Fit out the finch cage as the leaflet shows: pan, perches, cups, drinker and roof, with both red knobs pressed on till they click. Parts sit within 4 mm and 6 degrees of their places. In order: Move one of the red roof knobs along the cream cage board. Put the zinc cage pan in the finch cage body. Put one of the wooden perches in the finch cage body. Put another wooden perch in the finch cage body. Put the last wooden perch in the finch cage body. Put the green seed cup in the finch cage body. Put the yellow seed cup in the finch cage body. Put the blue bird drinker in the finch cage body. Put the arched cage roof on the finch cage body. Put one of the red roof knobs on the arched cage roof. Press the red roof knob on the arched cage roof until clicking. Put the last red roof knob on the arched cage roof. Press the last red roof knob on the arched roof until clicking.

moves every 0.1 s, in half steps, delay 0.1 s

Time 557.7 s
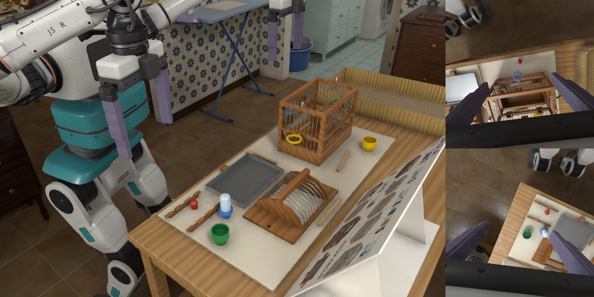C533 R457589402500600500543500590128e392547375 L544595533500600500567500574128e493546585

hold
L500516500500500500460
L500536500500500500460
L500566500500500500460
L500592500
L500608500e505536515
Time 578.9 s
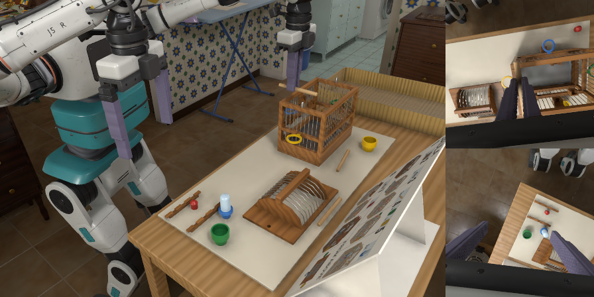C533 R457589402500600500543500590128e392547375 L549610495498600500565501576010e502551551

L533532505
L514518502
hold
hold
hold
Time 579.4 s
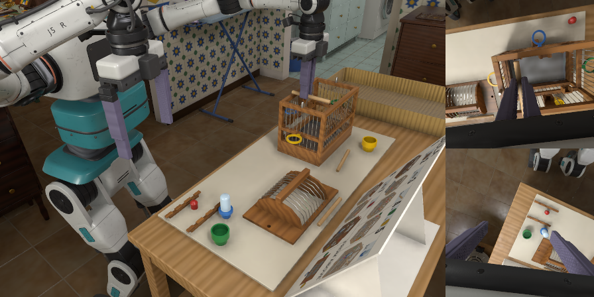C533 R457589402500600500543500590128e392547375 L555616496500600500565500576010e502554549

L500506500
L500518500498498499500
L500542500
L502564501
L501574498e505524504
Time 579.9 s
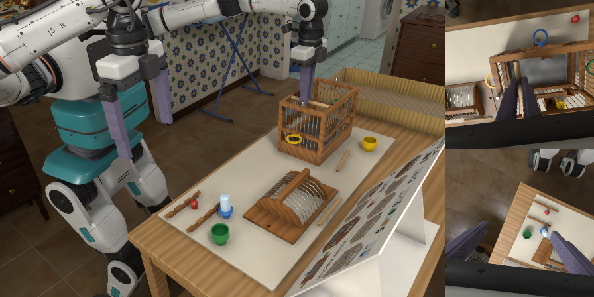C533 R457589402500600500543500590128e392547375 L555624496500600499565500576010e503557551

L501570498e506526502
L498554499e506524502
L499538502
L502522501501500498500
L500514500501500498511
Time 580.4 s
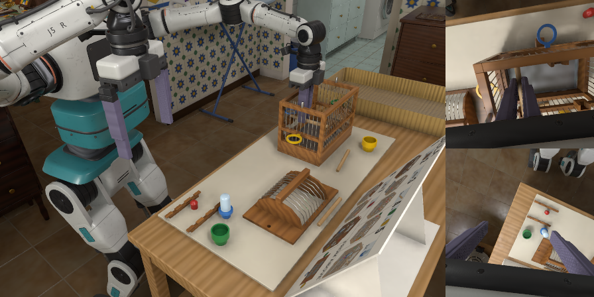C533 R457589402500600500543500590128e392547375 L555638496501600500565500576010e504563551

L500506500
hold
hold
hold
hold
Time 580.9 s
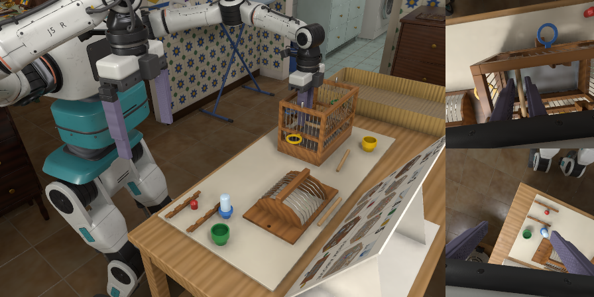C533 R457589402500600500543500590128e392547375 L555638496501600500565500576021e504563552

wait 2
L500484500
L500464500
L501434498
L500410500501500503500
L498396499e488454482
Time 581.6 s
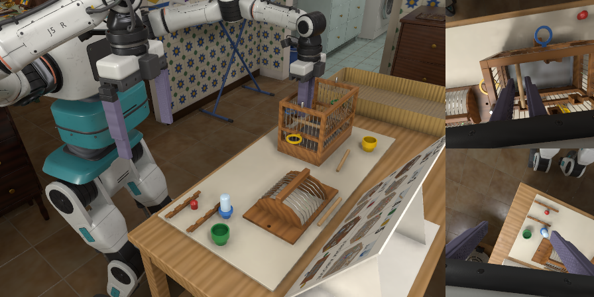C533 R457589402500600500543500590128e392547375 L556625496500600500565500576021e504558551

L498402499e486454481
L500424500
L500452500
L500478500
hold
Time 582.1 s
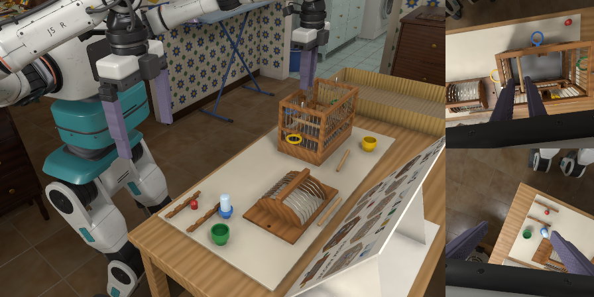C533 R457589402500600500543500590128e392547375 L555607496500600500565500576021e501550547

hold
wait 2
B500500499
B503500491
B508500476
L500502496 B513500460
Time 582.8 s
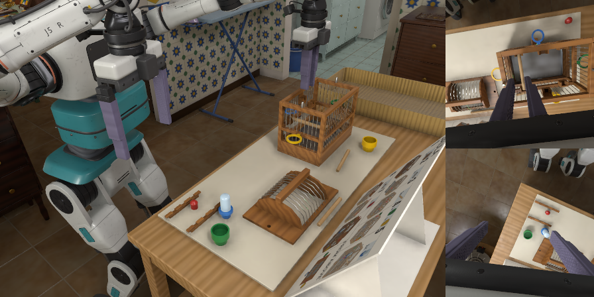C533 R454589398500600500547500588128e389547374 L557607488500600500568500573021e504550543

R500502496 L500502494 B518499446
L500500496500502500500 B521498437
B522498433
R498500499 B522499433
B520499438
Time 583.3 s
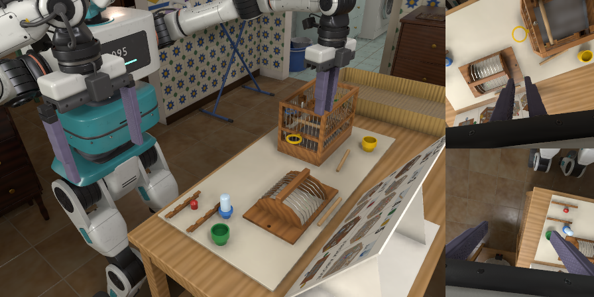C533 R436589379500600500567500574128e368547372 L557608442500600500584500554021e518550509

B517499448
B512500461
R501500503 B507500477
R503498503 L502500505
L502500505
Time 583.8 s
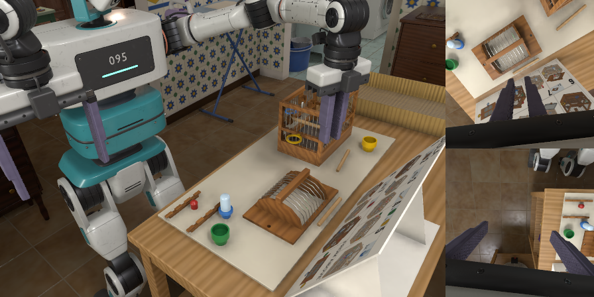C533 R427589373500600500574500567128e356547373 L554608423500600500589500545021e523550491

R502500501
hold
hold
hold
hold
L503516499500496500540
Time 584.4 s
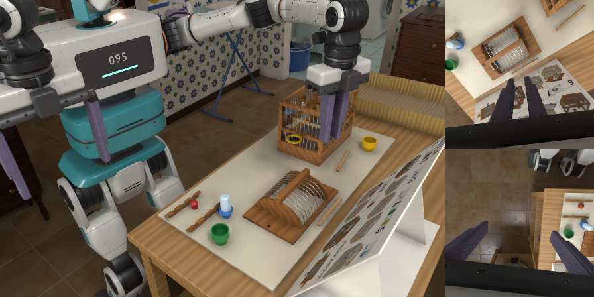C533 R428589374500600500574500567128e357547373 L554608424500600500589500545021e523550492

L505538498500490500540
L512572498500482500540
L516598498500476500540
L517614496500472500540e509548493
L517618496500472500540
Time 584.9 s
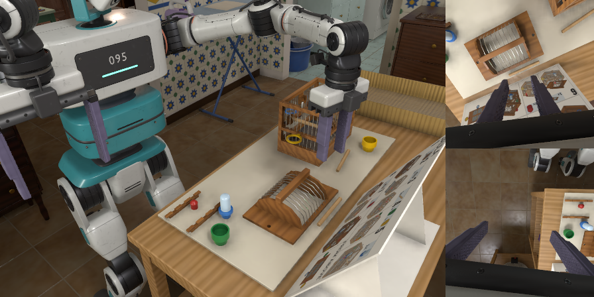C533 R428589374500600500574500567128e357547373 L557625423499600500581500558061e526560491

L517616496500472500540
L517608496499474497536
L512580496499480497500
L507548499498488499500
L503520499500494500500
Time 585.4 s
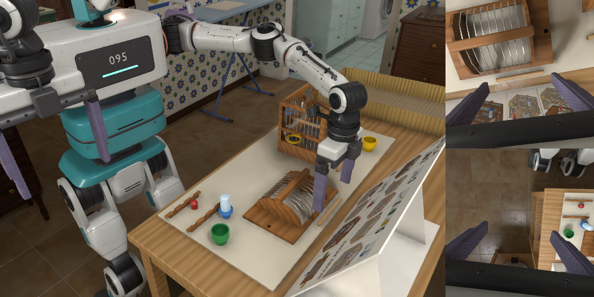C533 R428589373500600500574500567128e357547373 L560652422500600500566500575128e525573488

L502506501
hold
hold
hold
L500508500
L498518499
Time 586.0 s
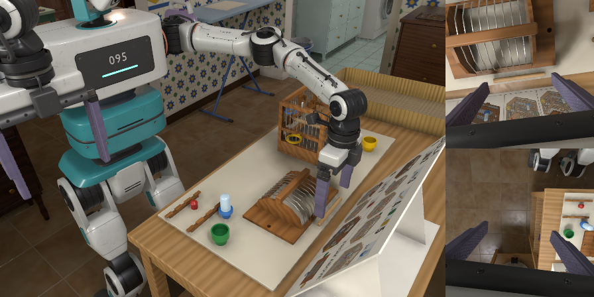C533 R428589373500600500574500567128e357547373 L561654422500600500565500576128e525574487

L499526497498500499500
L501532498
L500532500
L498526499
L498518499e497504497
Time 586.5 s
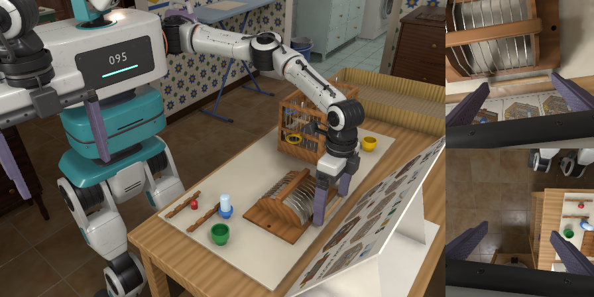C533 R428589373500600500574500567128e357547373 L561662422500600500565500576128e525578487

L500512500e497500497
hold
hold
L500502500
L500502500500500500493
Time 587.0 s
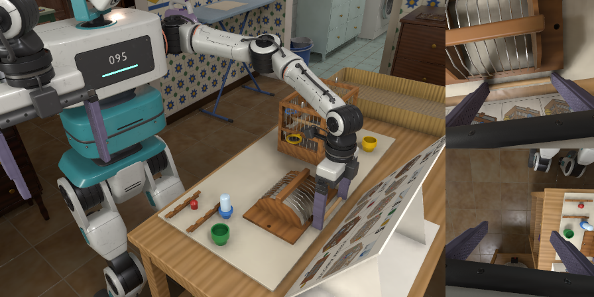C533 R428589373500600500574500567128e357547373 L561663422500600499565500576128e524578486

hold
hold
L500498500500500500493
hold
hold
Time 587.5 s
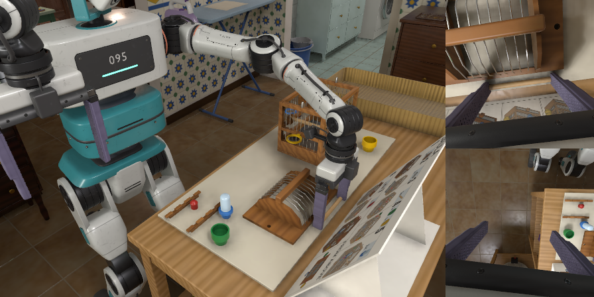C533 R428589373500600500574500567128e357547373 L560663422500600499565500576123e524578486

hold
hold
L497486501
L494466504
L489434511
L482412517502500501500
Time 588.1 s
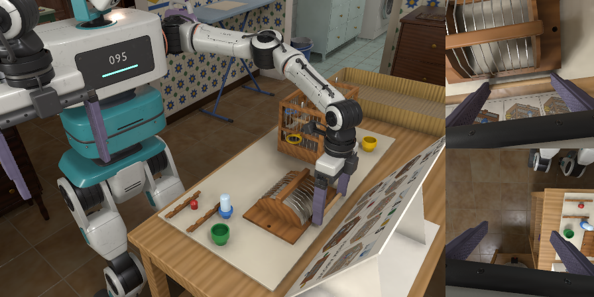C533 R428589373500600500574500567128e357547373 L559656423501600499565500576123e527573490

L469402528e519432544
L454406538
L444422548
L434442557
L426472565e513470574
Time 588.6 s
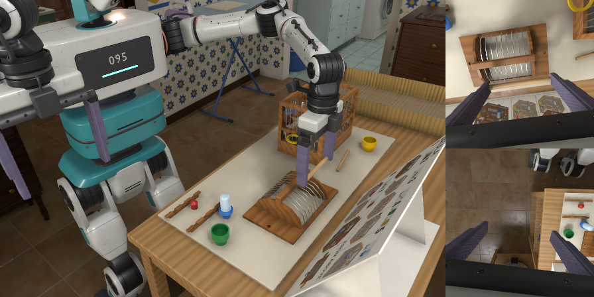C533 R428589374500600500574500567128e357547373 L546633434501600499565500576123e531558507

L421498567e510482571
L422530565e509500558
L428556559
L440578551
L453586541
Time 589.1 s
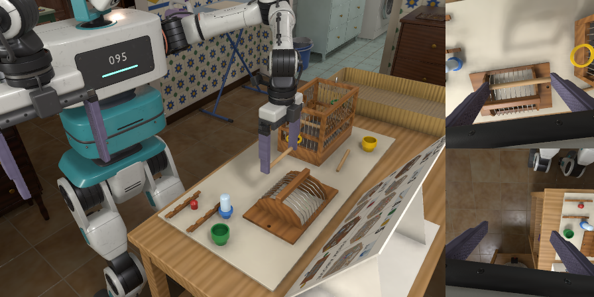C533 R428589374500600500574500567128e357547373 L526645451501600500565500576123e534558523

L467586528
L480578518e503526493
L489562511
L494544504
L497526501
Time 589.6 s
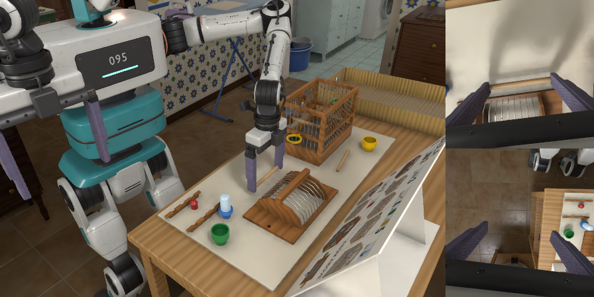C533 R428589373500600500574500567128e357547373 L522662455500600500565500576123e535565523

L500514500500500500510
hold
hold
hold
hold
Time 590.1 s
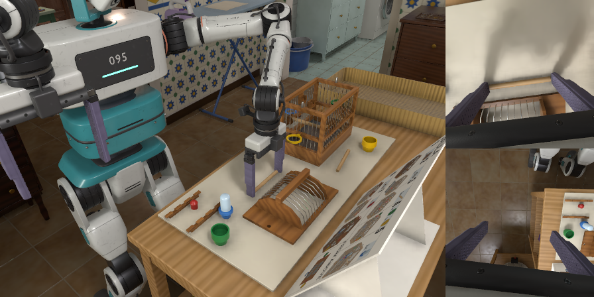C533 R428589373500600500574500567128e357547373 L522663455500600500565500576128e535566522

hold
L503488499501504498500
L503476499501510498460
L500462500500520500460
L500456500500532500460
L498464499500546500500
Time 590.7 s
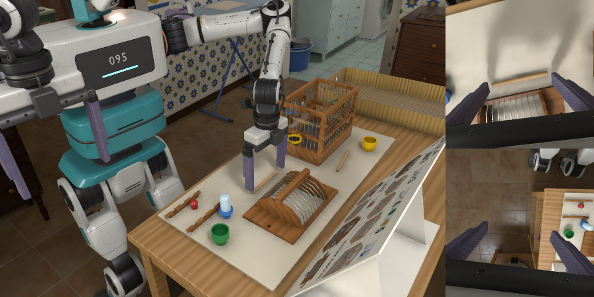C533 R428589374500600500574500567128e357547373 L522656455501600500576499565128e535563524

L498480499500558500500e498486504
L501492498502566501460
L500498500502570501460
L500502500500572500460
L500502500500574500460
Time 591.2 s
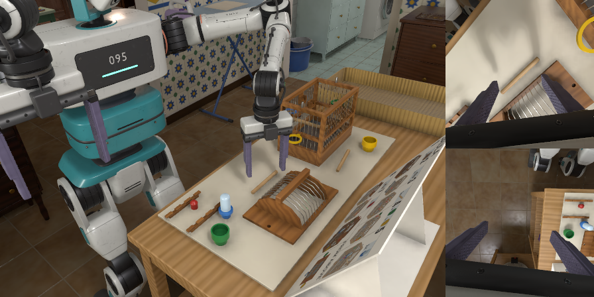C533 R428589373500600500574500567128e357547373 L522653454501600500600499503070e535563524

L500500500500572500460e500500500
L500500500500572500469
L500500500500570500500
L502502501502564501500
L502500501500548500500
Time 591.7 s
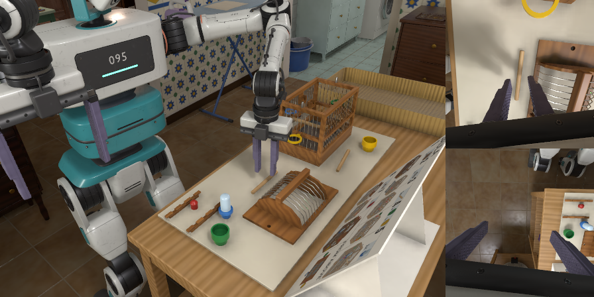C533 R428589374500600500574500567128e357547373 L522654454501600501585500447028e535564525

L500500500500530500500e499496497
L498500499500514500500
hold
L500500500
L500500500500500500500
L500502500
L499508502
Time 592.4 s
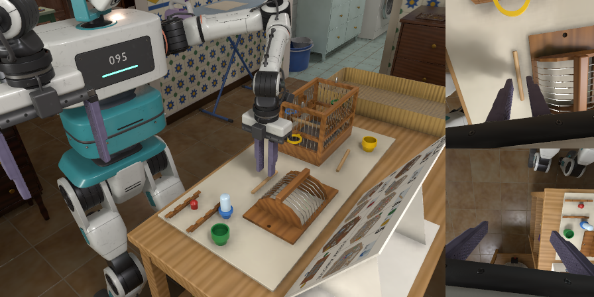C533 R428589373500600500574500567128e357547373 L522654454501600500576500435028e535563524

L499518502499500502500
L498534504
L500544504
L499538502
L500526500500500500472
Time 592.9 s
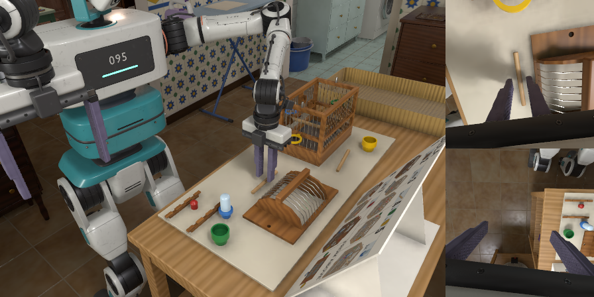C533 R428589373500600500574500567128e357547373 L522661455500600500576500435028e535567524

hold
L500504500
hold
hold
hold
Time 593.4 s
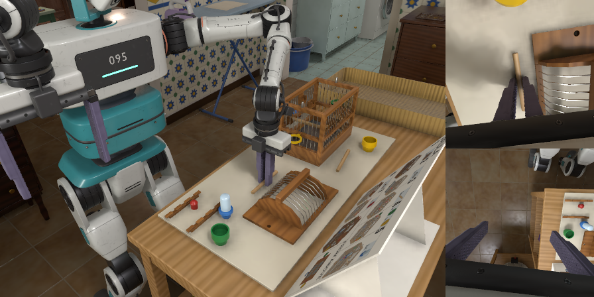C533 R428589373500600500574500567128e357547373 L522664455500600500576500435010e535568523

L500496500
L503484503500498500500
L506466507500496500500
L512438513500490500500e497468529
L520412521500484500500
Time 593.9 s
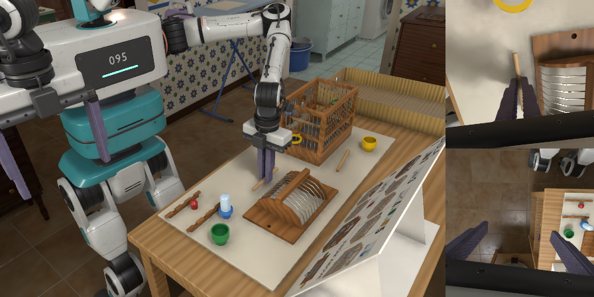C533 R428589373500600500574500567128e357547373 L522658456500600500578500437010e535564527

L525396528500480500500
L531390534502476501500
L536390538502474501500
L539394542502472501500e486472544
L544402546502466501500e486476546
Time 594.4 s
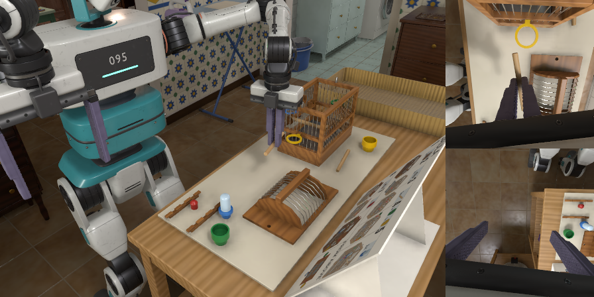C533 R428589373500600500574500567128e357547373 L531630465500600499589500455010e532557542

L552412553502460501500e486486546
L560430565502454501500e486496546
L568448573503450499500
L573468580503444499500
L580484584503438499500
